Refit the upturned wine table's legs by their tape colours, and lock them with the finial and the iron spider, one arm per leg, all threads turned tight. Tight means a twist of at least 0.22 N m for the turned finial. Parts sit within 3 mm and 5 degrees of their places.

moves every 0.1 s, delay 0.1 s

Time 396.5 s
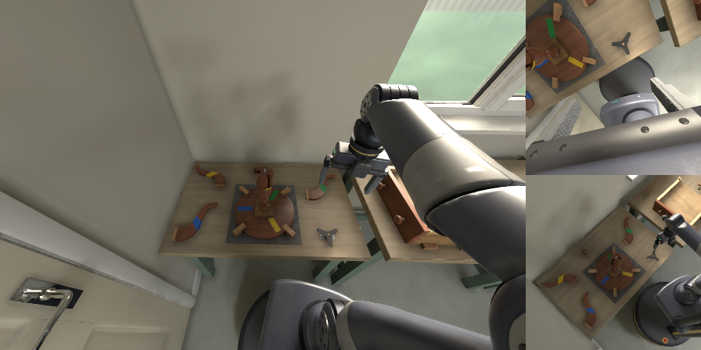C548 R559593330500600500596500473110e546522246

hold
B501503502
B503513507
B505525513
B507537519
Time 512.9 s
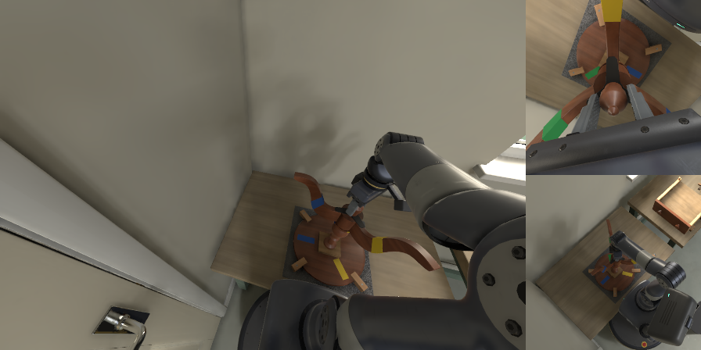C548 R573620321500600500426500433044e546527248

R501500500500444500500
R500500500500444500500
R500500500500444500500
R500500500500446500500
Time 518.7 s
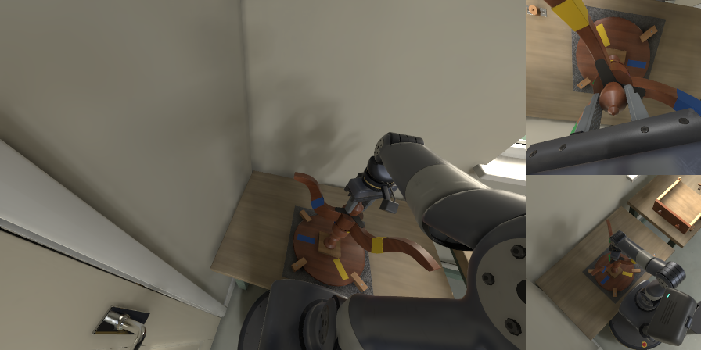C548 R573621321500600500400500503038e546527248

R500499499500507500500
R501500500500478500500
R501500500500455500500
R500500500500446500500
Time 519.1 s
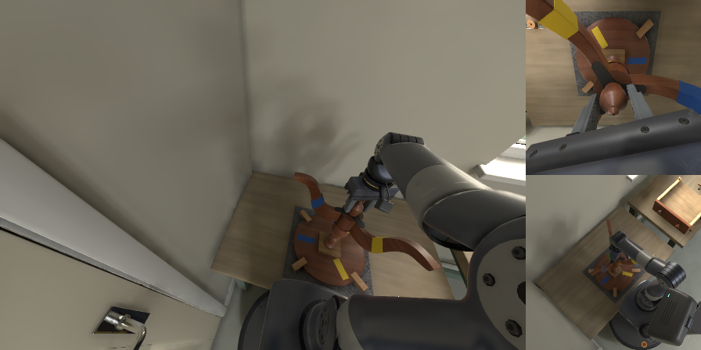C548 R573620321500600500402500478044e546527248

R500499500500446500500
R501499500500444500500
R501500500500444500500
R500500500500445500500
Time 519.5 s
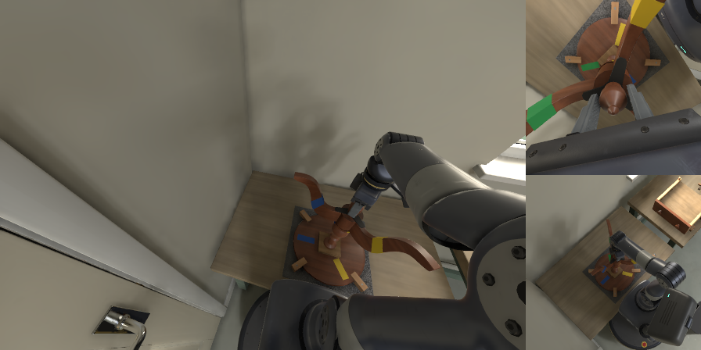C548 R573620321500600500442500418044e546527248

R500500499500446500500
R500500499500446500500
R501500500500445501500
R501500500500445501500
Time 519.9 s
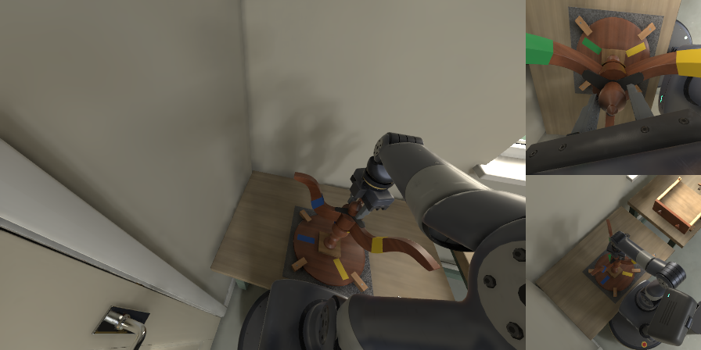C548 R573620321500600500530500405044e546527248

R500500500500444500500
R500499500500444500500
R500499500500444500500
R501500499500445500500
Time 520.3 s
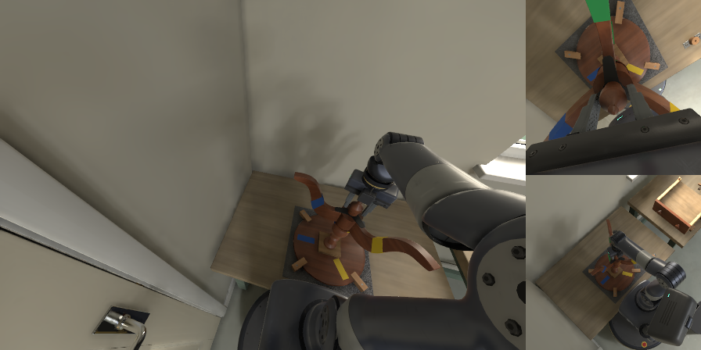C548 R573620321500600500591500459044e546527248

R500500499500445500500
R500500500500445500500
R500500500500444500500
R501500500500445500500
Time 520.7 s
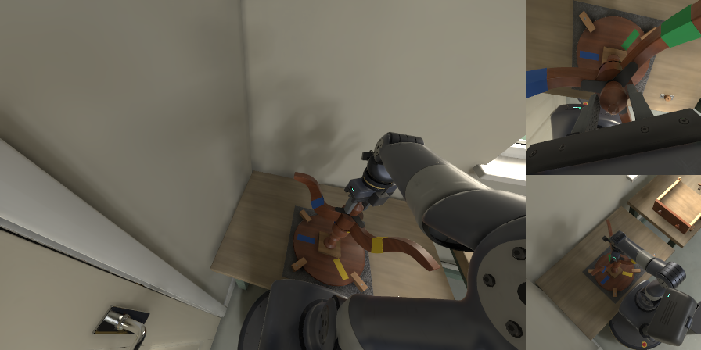C548 R573620321500600500591500541044e546527248

R501500500500445500500
R500499500500444500500
R500499499500445500500
R500500499500446500500
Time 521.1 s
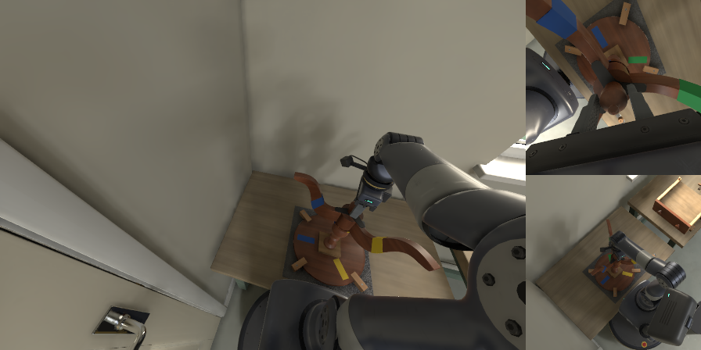C548 R573620321500600500532500595044e546527248

R501500500500444500500
R501500500500445500500
R500500500500446500500
R500500499500446500500
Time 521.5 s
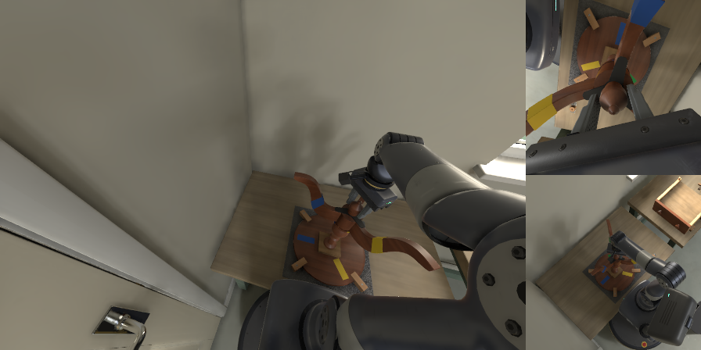C548 R573620321500600500451500587044e546527248

R500500499500449500482
R501500500500469500500
R501499500500489500500
R501499500
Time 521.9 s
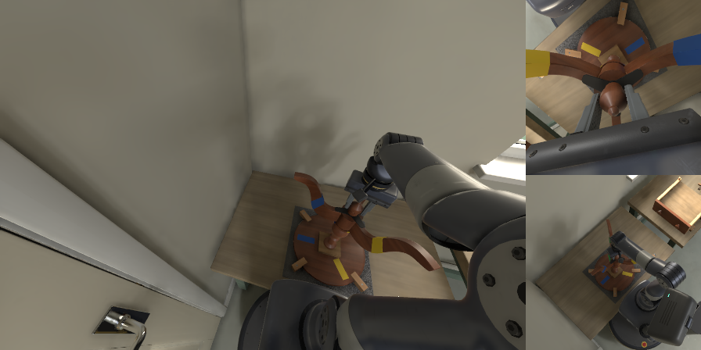C548 R573620321500600500415500553037e546527248

hold
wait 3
R501499500500523500500
R501499500500546500500
R501499500500554500500
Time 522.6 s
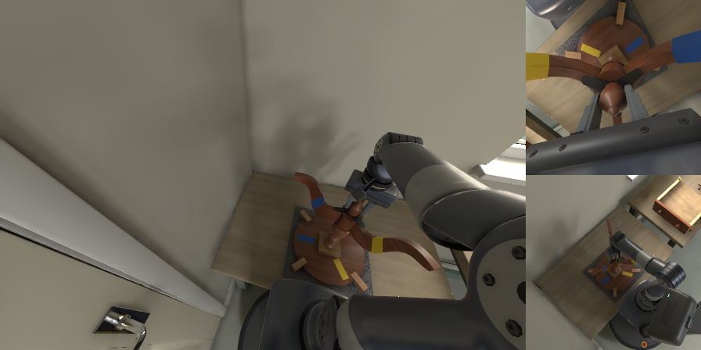C548 R573620321500600500430500572037e546527248

R501499500500555500500
R501499499500556500500
R501499499500556500500
R501499499500555500500
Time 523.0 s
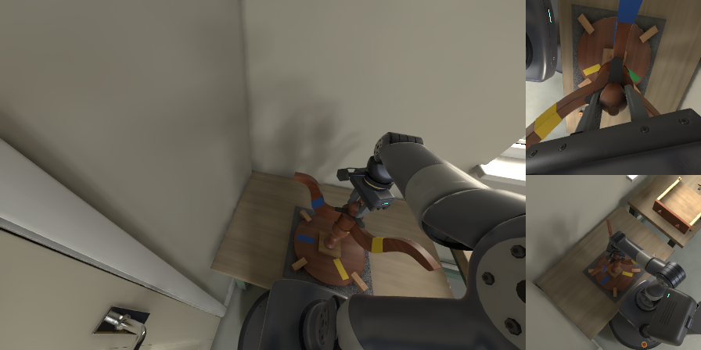C548 R573620321500600500505500600037e546527248

R501499499500555499500
R501499499500556499500
R501499499500556500500
R501499498500555500500
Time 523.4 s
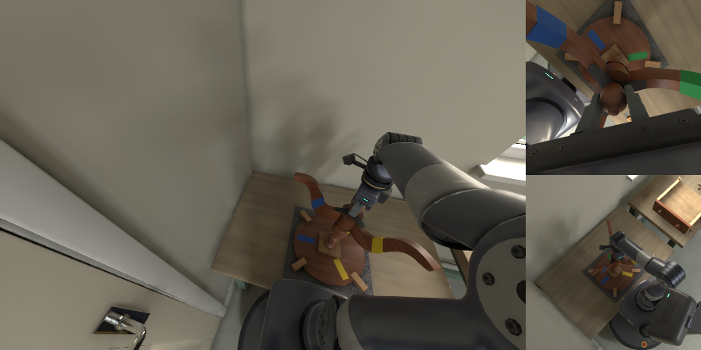C548 R573621322500600500577500563037e546527248

R501499498500554500500
R501499498500555500500
R501499498500555500500
R500499498499555500500
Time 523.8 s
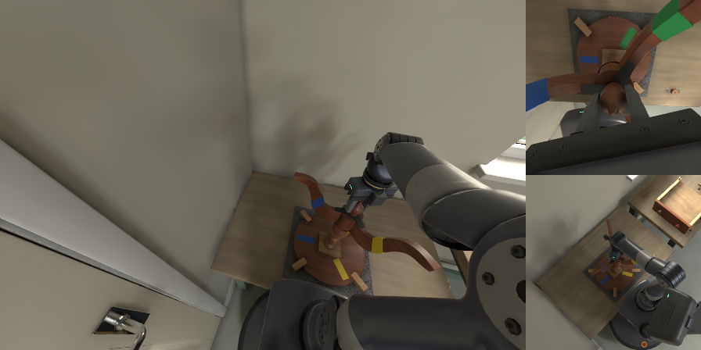C548 R573621321500600500599500487037e546527248

R500499499500557500500
R500499499500556500500
R501499499500555500500
R501499500500556500500
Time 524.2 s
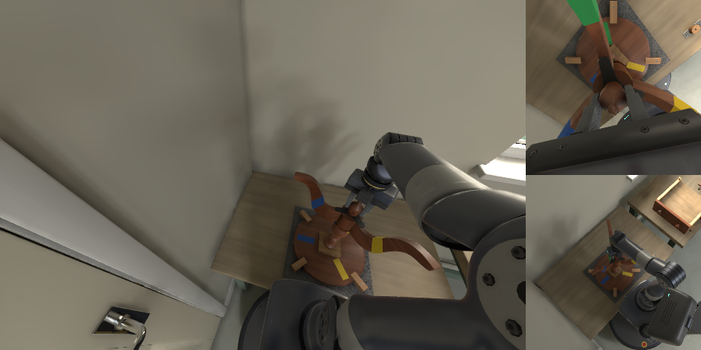C548 R573620321500600500558500419037e546527248

R501500499500557500500
R501500499500555500500
R501500499500555500500
R501500499499556500500
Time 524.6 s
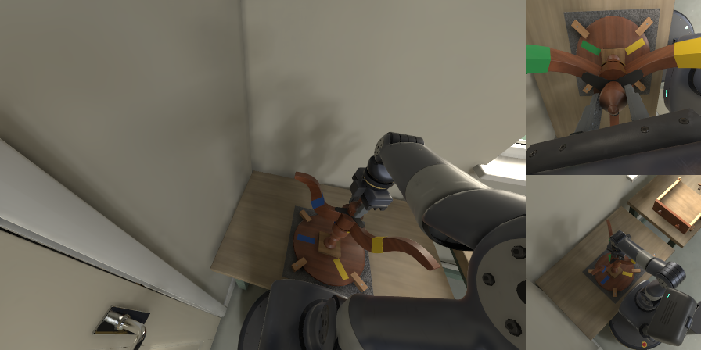C548 R573620321500600500479500402037e546527248

R500500499499555500500
R500500499500549499500
R500500499500544499500
R500500500500541500500
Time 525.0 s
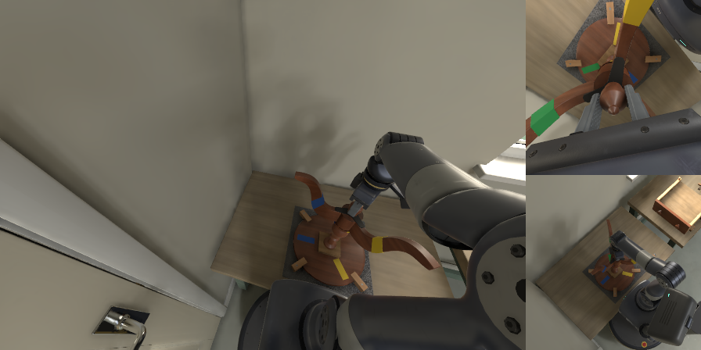C548 R573620321501600500417500444037e546527248

R500500500500539500500
R500500500500529500500
R500500499500517500500
R500500499500510500500
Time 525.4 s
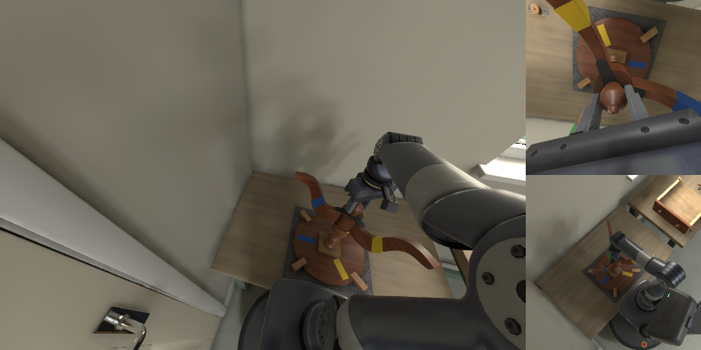C548 R573620321500600500401500488037e546527248

R500500499500506500500
hold
hold
R500500499500500500510
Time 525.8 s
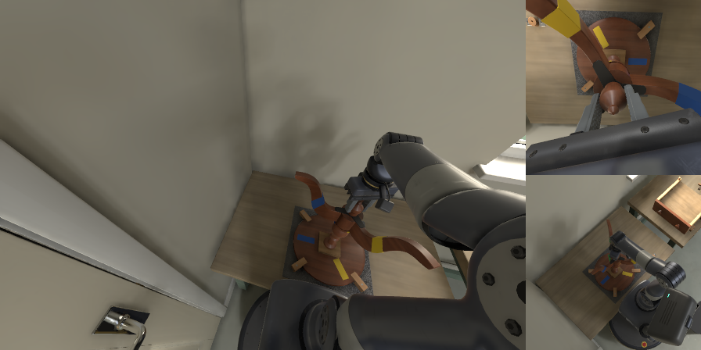C548 R573620321500600500400500495037e546527248

R500500500500496500508
R501499500500479500500
R501499500500462500500
R500500500500454500500
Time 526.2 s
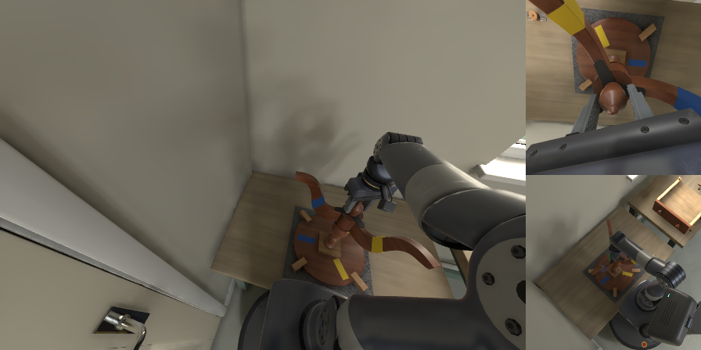C548 R573620321500600499404500474045e546527248

R500500500500452501500
R501500500500452501500
R501500500500455500460
R500500499500472500460
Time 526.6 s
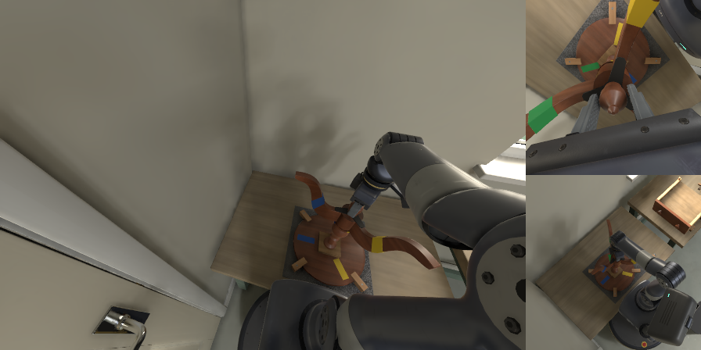C548 R573620321500600500444500417044e546527248

R500499499500490500460
R500499499500499500500
R500499499500501500500
R500499499500502500500
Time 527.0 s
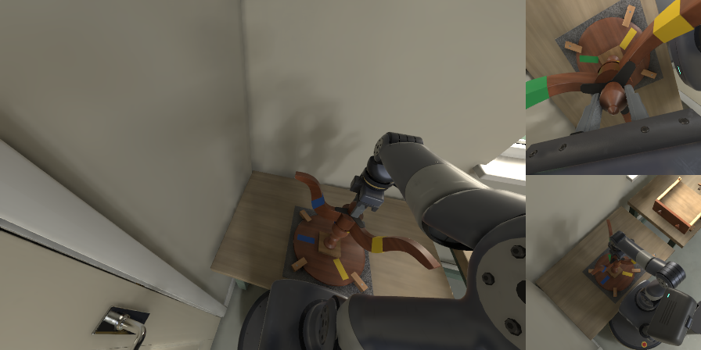C548 R573620321500600500458500409037e546527248

hold
hold
R500499499500512500500
R500499499500523500500
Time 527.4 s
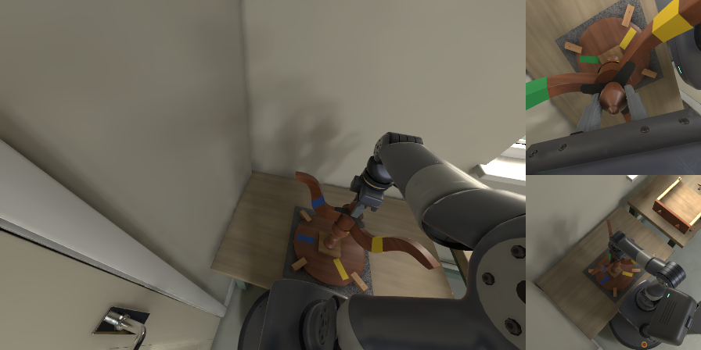C548 R573620321500600500452500412037e546527248

R500499499500526500500
R500499499500526500500
R500499499500521500500
R500500499500514500500
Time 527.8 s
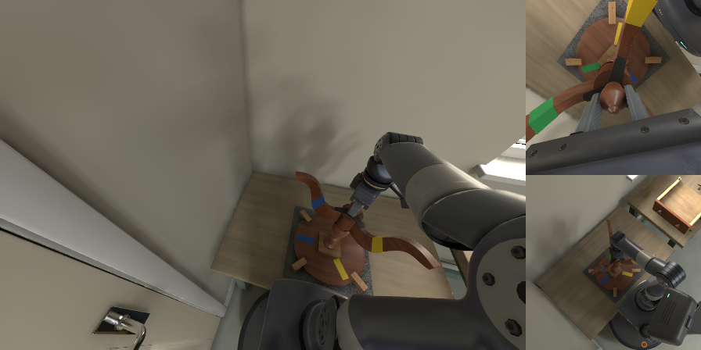C548 R573620321500600500425500434037e546527248

R500500499500509500500
R500500499500506500500
hold
hold
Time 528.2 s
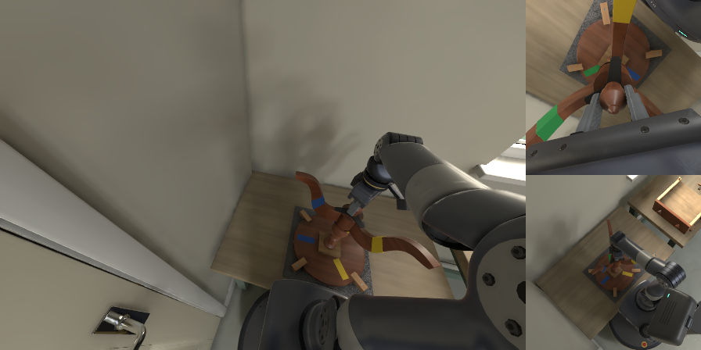C548 R573620321500600500419500441037e546527248

R500500499500512500500
R500500499500522500500
R500500499500526500500
R500500499500525500500
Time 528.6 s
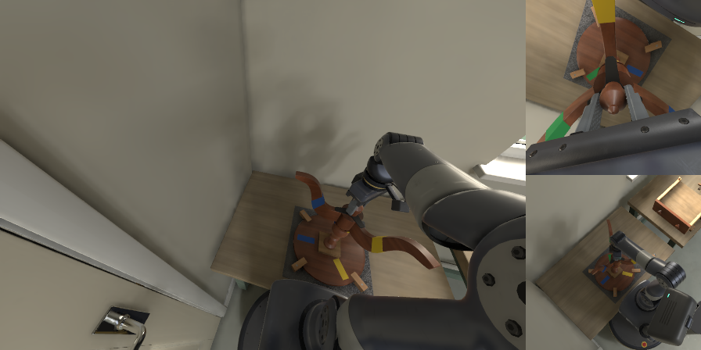C548 R573620321500600500407500463037e546527248

R500500499500520500500
R500500499500515500500
R500500500500509500500
R500499500500506500500
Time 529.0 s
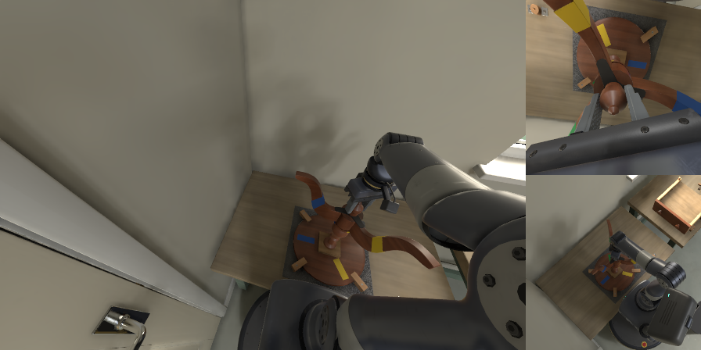C548 R573620321501600500401501485037e546527248

hold
hold
R500500500500500500510
R500500500500496500508
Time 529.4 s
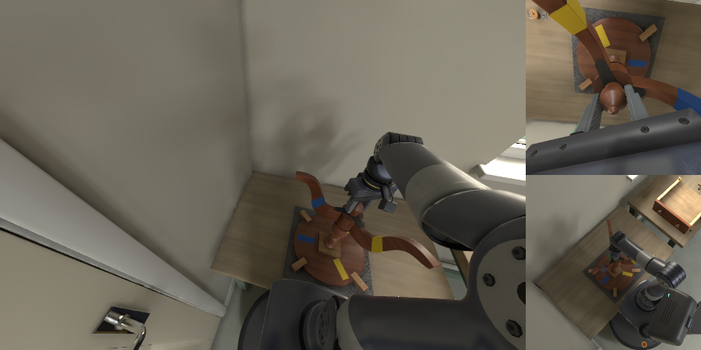C548 R573620321501600500401500487042e546527248

R501499500500479500500
R501499499500462500500
R500500499500453501500
R500500500500452501500
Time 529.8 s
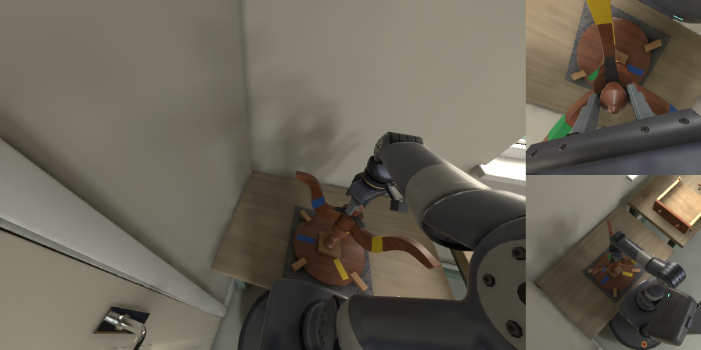C548 R573620321500600500418500443045e546527248

R501500500500452500500
R500500500500455500460
R500500500500472500460
R500500500500491500460
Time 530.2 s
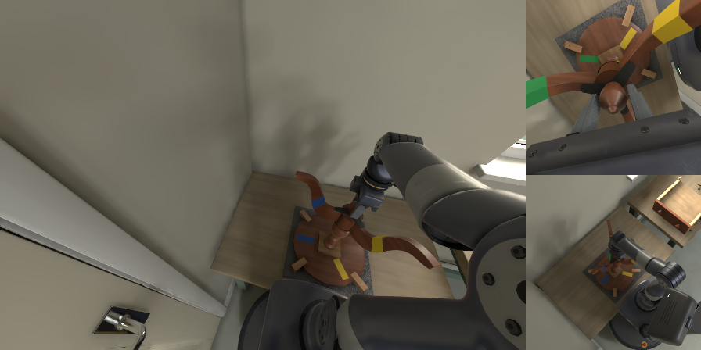C548 R573620322500600500465500406038e546527248

R500500499500500500462
hold
R500500499500502500500
hold
hold
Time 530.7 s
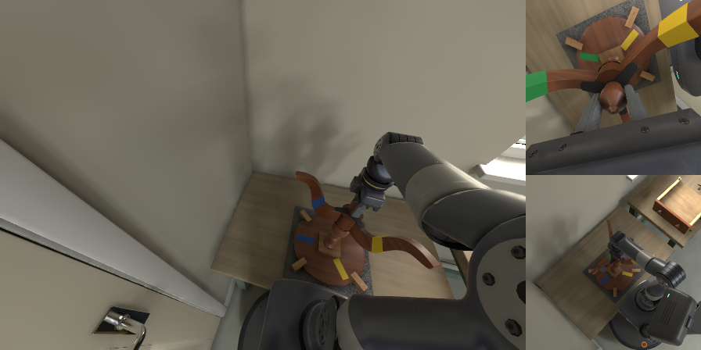C548 R573620321500600500465500406037e546527248

R500500499500512500500
R500500499500523500500
R501499499500526500500
R501499499500526500500
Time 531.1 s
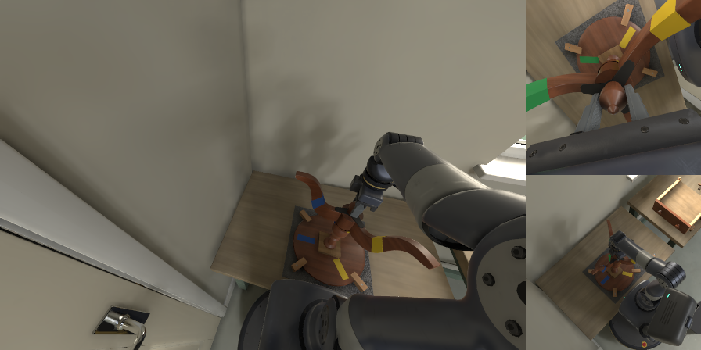C548 R573620321500600500447500415037e546527248

R500500499500521500500
R500500499500514500500
R500500499500509500500
R500500499500506500500
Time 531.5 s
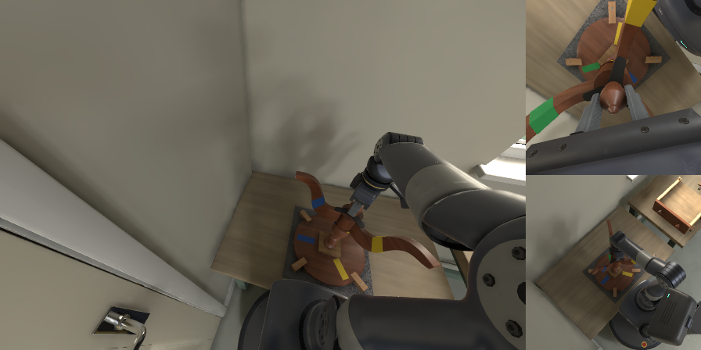C548 R573620321501600500427500432037e546527248

R500500499500504500500
hold
hold
R500500499499500500512
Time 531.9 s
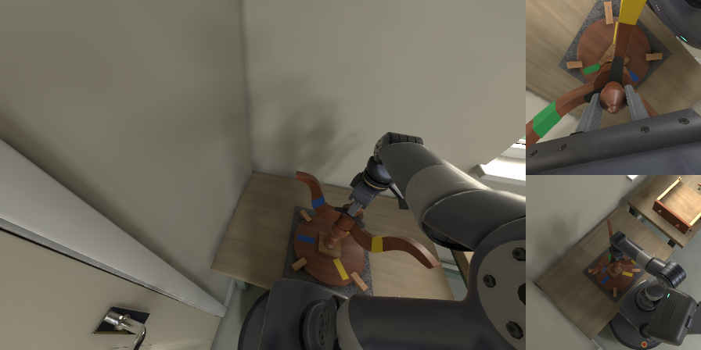C548 R573620321501600500424501435037e546527248

hold
hold
hold
R501498500500500501522
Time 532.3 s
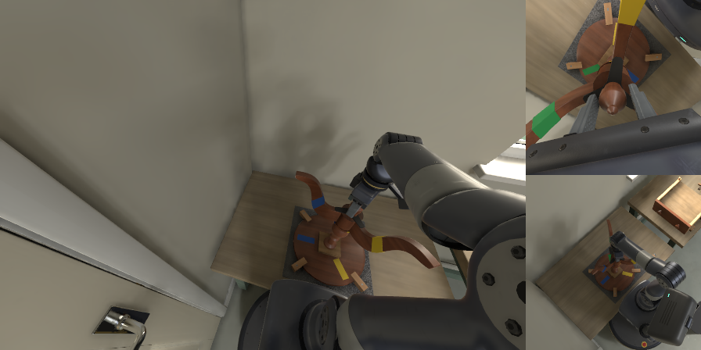C548 R573620321501600499424500435049e546527248

R501490500
R501480500
R500469499
R500460500
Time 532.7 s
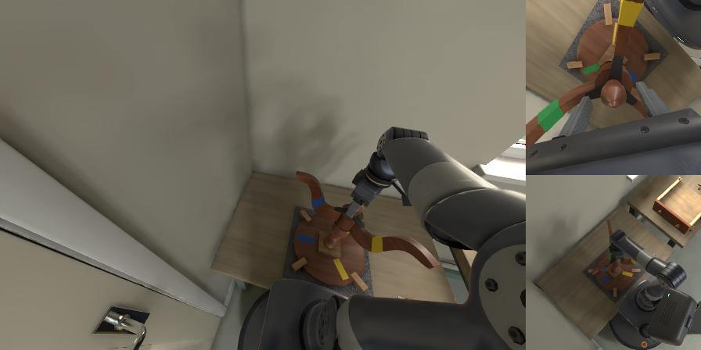C548 R573614321500600499424499435071e545527245

R500453500
R500450500
R501453499
R501459500500500500500
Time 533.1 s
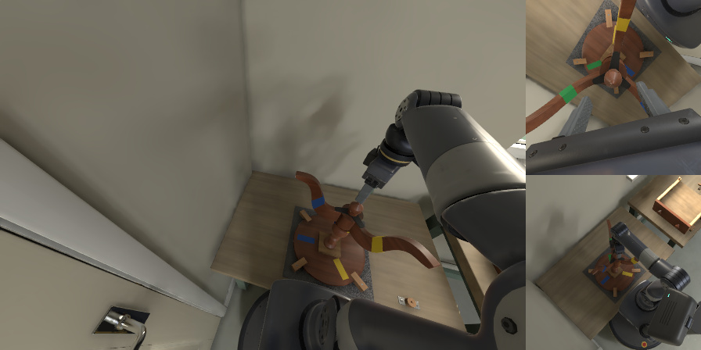C548 R573594321500600500424500435071e544528242

R501468500
R500477500
R500488500
hold
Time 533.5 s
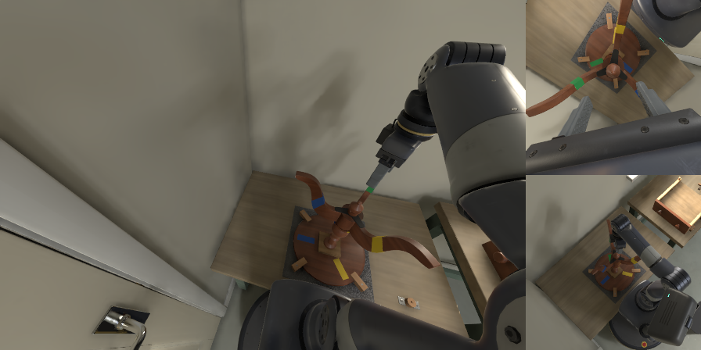C548 R573581321500600500424500435071e544528242

hold
hold
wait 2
R501501500
hold
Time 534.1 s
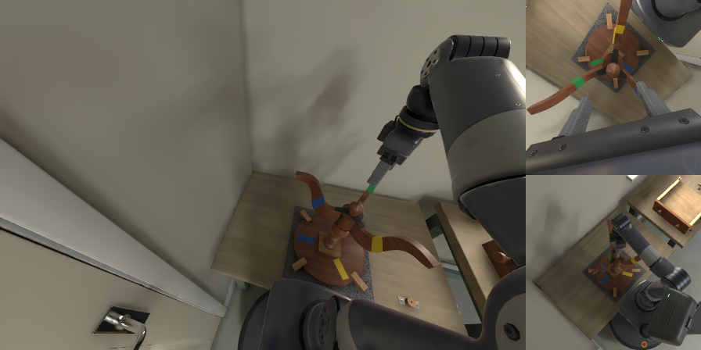C548 R573581322500600500424500435071e544528242

hold
hold
hold
hold
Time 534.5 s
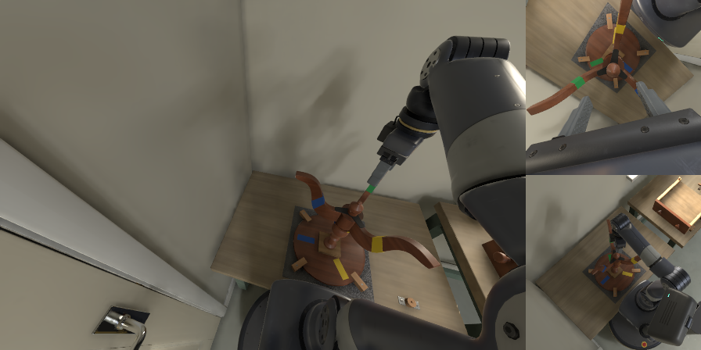C548 R573581322500600500424500435071e544528242

hold
hold
hold
hold
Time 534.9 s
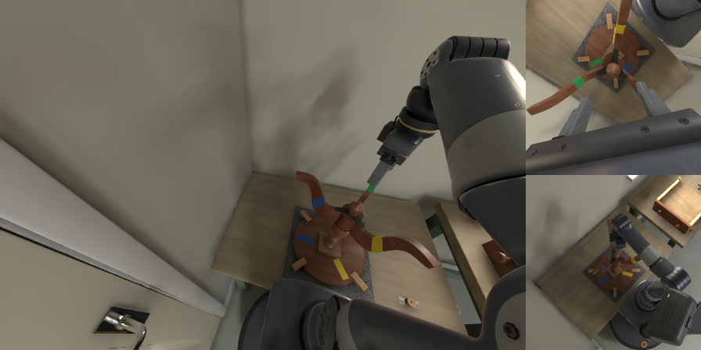C548 R573581322500600500424500435071e544528242

done
